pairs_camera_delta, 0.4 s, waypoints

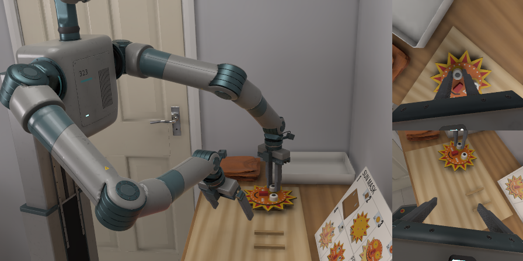R 120 264 1449, 36 66 66, 79 16 -59, 128. L 308 223 1733, 6 94 33, 62 23 -75, 31. Base. Camera 861, -5 -94 -33

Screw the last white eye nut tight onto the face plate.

R: position x=+0 y=+0 z=+0 | L: position x=+0 y=+0 z=+0 rotation rx=+1.3 ry=+22.1 rz=+7.9 grip=-8 | base forward=+0 left=+0 turn_left=+0.0
